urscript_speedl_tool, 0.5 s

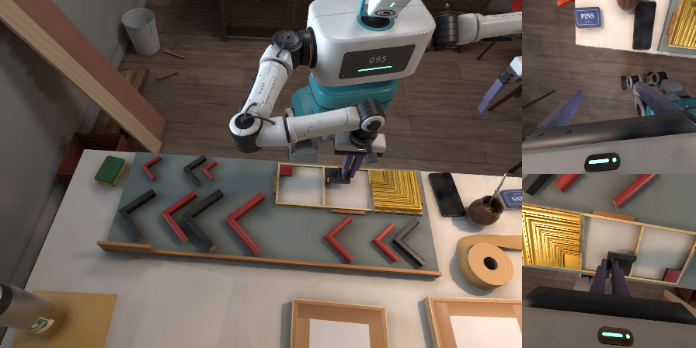R 260 902 563, 0 100 -1, -100 0 8, 12. L 706 764 706, 0 100 0, -99 0 -17, 128. Base. Camera 975, -1 85 53, 100 1 0

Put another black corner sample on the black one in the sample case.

speedl(in_tool([-0.008, 0.011, 0.040, 0.00, 0.00, 0.00]), a=5) # right
rq_move(237) # right
speedl(in_tool([0.000, 0.000, 0.000, 0.00, 0.00, 0.00]), a=5) # left
rq_move(0) # left
set_base([0.000, 0.000, 0.000])
